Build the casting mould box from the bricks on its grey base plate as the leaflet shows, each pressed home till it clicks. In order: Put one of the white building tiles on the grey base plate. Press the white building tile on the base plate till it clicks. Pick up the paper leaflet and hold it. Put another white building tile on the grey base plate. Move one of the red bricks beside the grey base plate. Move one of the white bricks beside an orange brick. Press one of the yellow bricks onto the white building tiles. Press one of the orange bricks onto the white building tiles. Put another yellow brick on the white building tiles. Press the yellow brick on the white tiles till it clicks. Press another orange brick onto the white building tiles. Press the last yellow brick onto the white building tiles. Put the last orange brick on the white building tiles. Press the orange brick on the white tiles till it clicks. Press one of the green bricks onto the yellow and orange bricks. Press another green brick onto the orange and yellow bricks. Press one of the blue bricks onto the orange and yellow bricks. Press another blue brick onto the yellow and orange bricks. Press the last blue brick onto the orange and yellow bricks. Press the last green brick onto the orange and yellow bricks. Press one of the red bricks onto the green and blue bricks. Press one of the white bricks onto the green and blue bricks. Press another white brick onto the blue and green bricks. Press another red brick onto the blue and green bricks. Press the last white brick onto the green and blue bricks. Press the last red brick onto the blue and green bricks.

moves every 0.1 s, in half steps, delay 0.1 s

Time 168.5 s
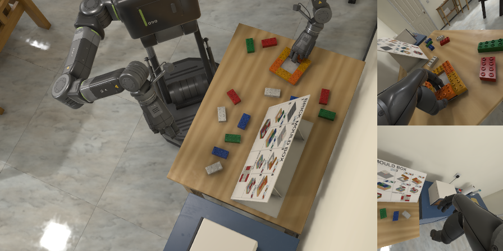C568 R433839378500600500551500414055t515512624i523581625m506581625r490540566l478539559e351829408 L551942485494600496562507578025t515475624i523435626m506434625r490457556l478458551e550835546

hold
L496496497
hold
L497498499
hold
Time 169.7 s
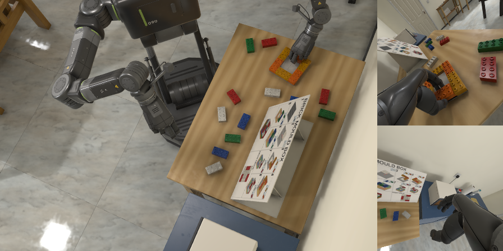C568 R433839378500600500551500414055t515512624i523581625m506581625r490540566l478539559e351829408 L551943485494600496562507578025t514475624i523435626m506435625r490457556l478458551e550836545

hold
hold
L497512499
L497518499
L497522499m499515494
L498528501
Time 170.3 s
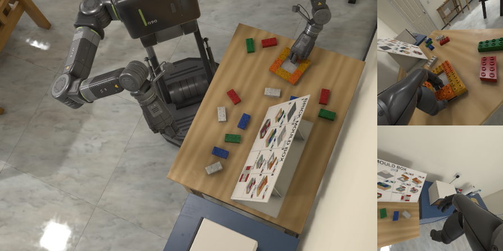C568 R433839378500600500551500414055t515512624i523581625m506581625r490540566l478539559e351829408 L551943485494600495562508578025t514476624i523437625m506436624r490457556l478458551e551836544

L498532501
L498534501
hold
L501524502
L501514502
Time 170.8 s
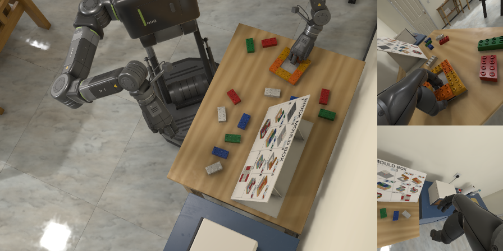C568 R432839378500600500551500414055t515512624i523581625m506581625r490540566l478539559e351829408 L550945485494600495562508578025t513477624i523437625m505436623r490457556l478458551e551837543

L501504502
L500502500
Lt505463486m500515494
L498504501
hold
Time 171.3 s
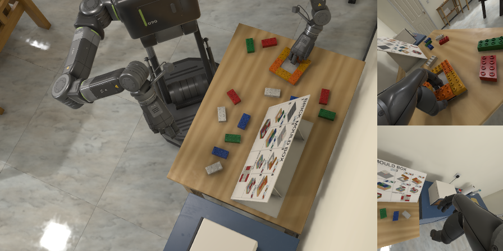C568 R433839378500600500551500414055t515512624i523581625m506581625r490540566l478539559e351829408 L550945485494600496562507578025t514477624i523437625m505436624r490457556l478458551e551836544

hold
L497498499501500497500
L497494499501498497500
L497490499502498499500e496500513
L498488501
hold
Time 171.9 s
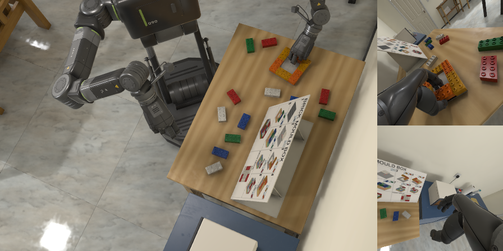C568 R433840378500600500551500414055t515512624i523581625m506581625r490540566l478539559e351829408 L550944485495600497562506579025t514476624i523436625m505436624r490457556l478458551e550836546

hold
hold
hold
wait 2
L499496503
Lm501516493
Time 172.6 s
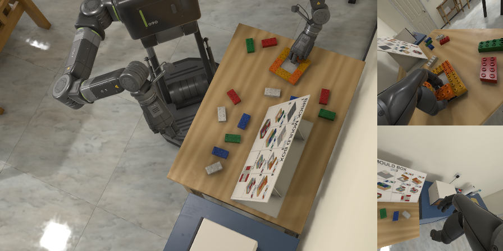C568 R433839378500600500551500414055t515512624i523581625m506581625r490540566l478539559e351829408 L550943485495600497561506579025t514476624i523436625m505436624r490457556l478458551e550836546

hold
hold
L499498498
L499500498502500499500
L497504499503498496500
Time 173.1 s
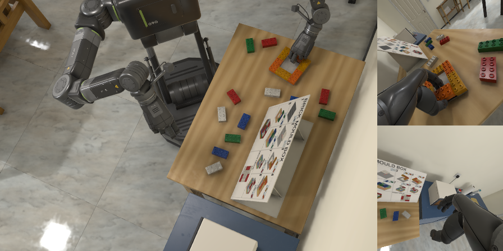C568 R433839378500600500551500414055t515512624i523581625m506581625r490540566l478539559e351829408 L551943485495600497561506579025t514476624i524436625m507436624r490457556l478458551e550836546

L497506499
L497508499501498497500
L497508499
hold
hold
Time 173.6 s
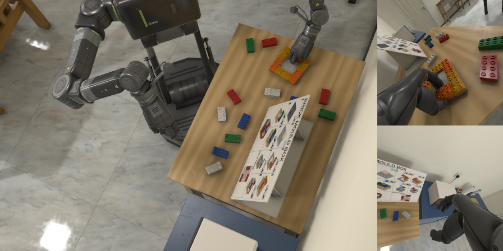C568 R433839378500600500551500414055t515512624i523581625m506581625r490540566l478539559e351829408 L551945485497600498560504580025t514476624i524436625m507436624r490457556l478458551e550836545

hold
L497500499502500499500
L497500499502498499500
L496500500
L496504500t505463486m498517492
L496510500
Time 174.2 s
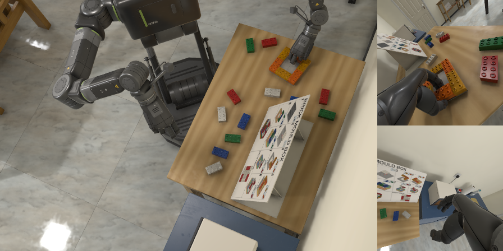C568 R433839378500600500551500414055t515512624i523581625m506581625r490540566l478539559e352829408 L550945485497600498560503580025t514476624i524437625m507436624r490457556l478458551e550836545

L497518499
L497524499
L498528501m500515494
L498534501
L503502496500500500500
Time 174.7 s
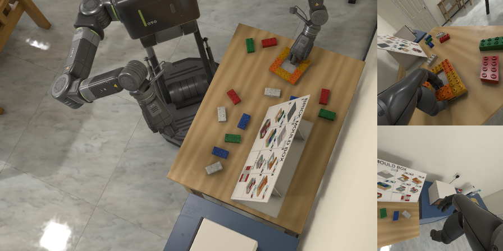C568 R432839378500600500551500414055t515512624i523581625m506581625r490540566l478539559e352829408 L550945485496600497559505580025t513478624i523438624m506437624r490457556l478458551e550837544

L504500498
hold
hold
hold
hold
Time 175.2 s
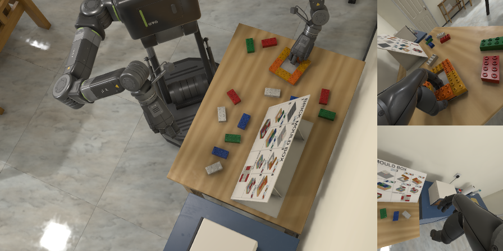C568 R433839378500600500551500414055t515512624i523581625m506581625r490540566l478539559e352829408 L550945484496600497559505580025t514477624i524437625m507437624r490457556l478458551e550836545

hold
hold
hold
L499504498497504499500t503471491i498513496m499512495
L499504498496506500500t501490498i499504499m500504499
L499504498497506499500t500501500i500499500m500499500
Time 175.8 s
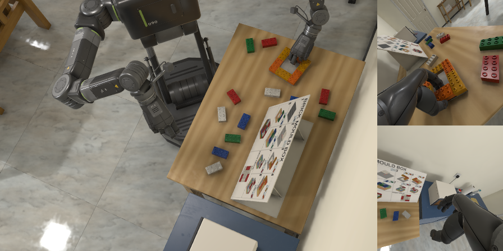C568 R433839378500600500551500414055t515512624i523581625m506581625r490540566l478539559e352829408 L550945484496600495561506579026t514478624i523437625m507437624r490457556l478458551e550837545

Li500498500
L500502500t499501500i500497500m500498500
L500500500t500501499i500496500m500497500
L500490500t500503500i500492501m500493501r500501501l500501501
L498480501t500503500i500489501m500489501r500501502
L498472501t500501500m500492501r500502506l501502505
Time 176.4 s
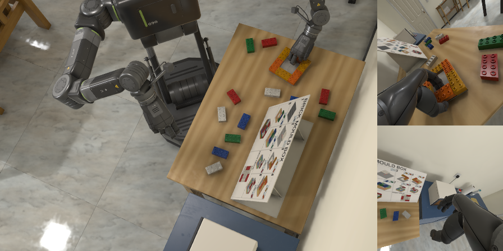C568 R433839378500600500551500414055t515512624i523581625m506581625r490540566l478539559e352829408 L551944484496600495562506578036t514482624i523431625m507431625r490458556l478459551e550836546

L497472499t501499500i500497500m500497500r500501504l501501504
Lt501498500l501502504
L498492501r500502503l500500504
Lr500502503l500500504
Lt500499500r500501503l500500502
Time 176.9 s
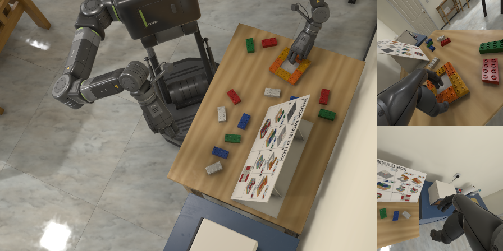C568 R433839378500600500551500414055t515512624i523581625m506581625r490540566l478539559e351829408 L551940484496600495562506578041t515481624i523426625m507426625r490460563l479461558e549834548

hold
Lt500495500i500504500m500504500r500499502l501500501
L497496499502500499500
L497496499503500496500t500496500i500504500m500504500
L498496501503500496500t500496500i500504500m500504500
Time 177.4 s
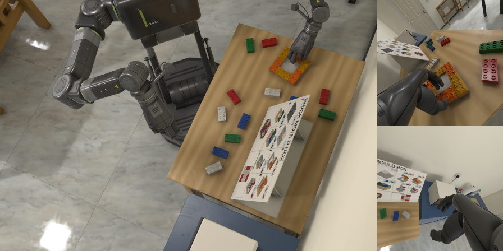C568 R433839378500600500551500414055t515512624i523581625m506581625r490540566l478539559e351829408 L550940484497600496562505578032t515477624i523430625m507430625r490460566l479461560e549834548

L500496500t500496500i500504500m500504500
L500494500504500498500t500496500i500504500m500504500
Lt500496500i500504500m500504500
L498496501503502496500t500496500i500504500m500504500
L498496501503502496500t500496500i500504500m500504500
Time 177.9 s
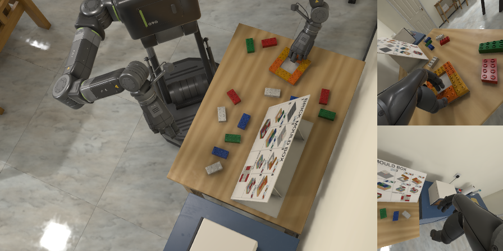C568 R433839378500600500551500414055t515512624i523581625m506581625r490540566l478539559e351829408 L551939484499600498563502578020t515471624i523436625m507436625r490460566l479461560e549833548

L498494501503500496500t500496500i500504500m500505500
L498494501504500498500t500496500i500504500m500505500
L498496501504500498500t500496500i500504500m500505500
L498496501504500498500t499496500i500504500
L498496501503500496500t500496499i500501500l500500499
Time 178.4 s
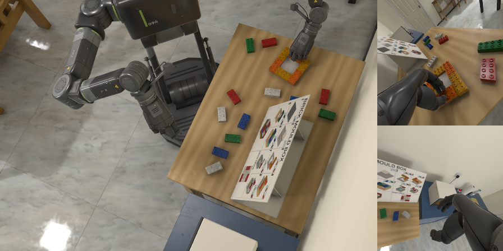C568 R433839378500600500551500414055t515512624i523581625m506581625r490540566l478539559e351829408 L551939485501600501563499578007t515465624i523442625m507443625r490460566l479461560e549833548

L498500501t501486495i499506498m499506497r500500498l500500498
L497508499t500498500i500501500m499501500r499500500l500500499
L497516499t501492497i499504498m499504498r500500499l500500499
L498520501t501487494i499507497m500506497r500500497l500500497
L502526504502500499500t502487494l501500497
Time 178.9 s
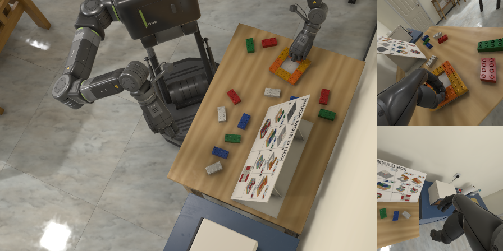C568 R433839378500600500551500414055t515512624i523581625m506581625r490540566l478539559e351829408 L550940484502600501563498578000t516456622i523447623m506448623r490460564l479461558e549833547

L505530504t501492497i499504499m500504499r500500497l501499497
L505532506t501490496i499505499m499504498r500500497l501499498
L506532508l500500498
L504502500500500500500i499502500m500502499r500499497l500500498
Lr500499497l500500498
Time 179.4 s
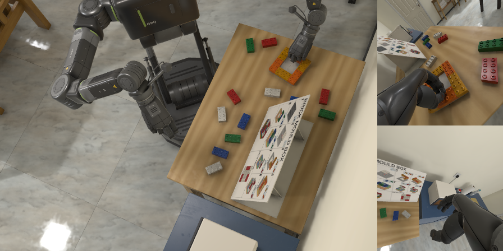C568 R432839378500600500551500414055t515512624i523581625m506581625r490540566l478539559e352829408 L550941484502600501563498578000t515456622i523449623m505450622r490460559l479460554e550834546

Ll500499498
Li500504499r500499498
Lt502490496i500503500l500499499
L497502499r499499499l500499499
L498500501t501490495r499498499
